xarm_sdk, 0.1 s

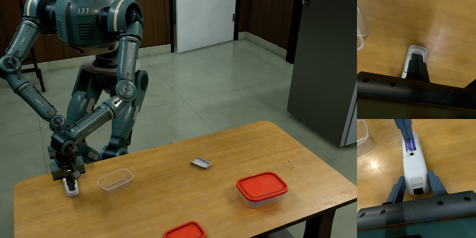R 451 126 517, 50 50 -70, 70 -71 0, 49. L 528 204 531, -10 -10 -99, 72 -70 0, 0. Base. Camera 1299 964 1385, -80 -34 -50, -38 92 -2
right.set_servo_cartesian([451.1, 126.3, 516.9, -179.9, -45.2, 44.7])
right.set_gripper_position(381)
left.set_servo_cartesian([527.5, 203.7, 531.4, 179.8, 8.1, 45.7])
left.set_gripper_position(1)
base.move(0.0, 0.0, 0.0)

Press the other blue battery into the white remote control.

right.set_servo_cartesian([451.7, 126.9, 516.9, -179.8, -45.2, 44.8])
right.set_gripper_position(301)
left.set_servo_cartesian([523.5, 199.6, 526.4, 180.0, 8.4, 45.7])
left.set_gripper_position(39)
